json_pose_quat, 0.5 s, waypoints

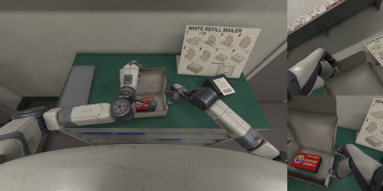R 449 -130 888, -3 50 -86, 100 0 -4, 49, tips 15 16 124, 21 79 125, 4 80 125, -13 80 121, -27 82 109. L 493 21 1058, 77 -21 -60, -62 -5 -78, 0, tips 16 -41 123, 21 -54 126, 4 -54 125, -13 -52 123, -27 -55 110. Base. Head 0 60. Camera 112 0 1485, 50 0 -86, 0 -100 0
{"right": {"position": [0.449, -0.130, 0.888], "rotation": [0.196, -0.687, -0.678, -0.172], "gripper": 0.049, "thumb": [0.015, 0.016, 0.124], "index": [0.021, 0.079, 0.125], "middle": [0.004, 0.080, 0.125], "ring": [-0.013, 0.080, 0.121], "little": [-0.027, 0.082, 0.109]}, "left": {"position": [0.493, 0.021, 1.058], "rotation": [0.233, -0.616, 0.647, -0.384], "gripper": 0.000, "thumb": [0.016, -0.041, 0.123], "index": [0.021, -0.054, 0.126], "middle": [0.004, -0.054, 0.125], "ring": [-0.013, -0.052, 0.123], "little": [-0.027, -0.055, 0.110]}, "base": [0.000, 0.000, 0.000], "head": [0.001, 1.046]}

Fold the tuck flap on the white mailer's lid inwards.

{"right": {"position": [0.450, -0.130, 0.879], "rotation": [0.188, -0.684, -0.683, -0.175], "thumb": [0.009, 0.016, 0.124], "index": [0.021, 0.079, 0.126], "middle": [0.005, 0.079, 0.125]}, "left": {"position": [0.505, 0.021, 1.010], "rotation": [0.327, -0.557, 0.613, -0.455], "thumb": [0.017, -0.053, 0.119], "index": [0.020, -0.047, 0.123], "middle": [0.004, -0.051, 0.124], "ring": [-0.012, -0.047, 0.121], "little": [-0.028, -0.054, 0.109]}}
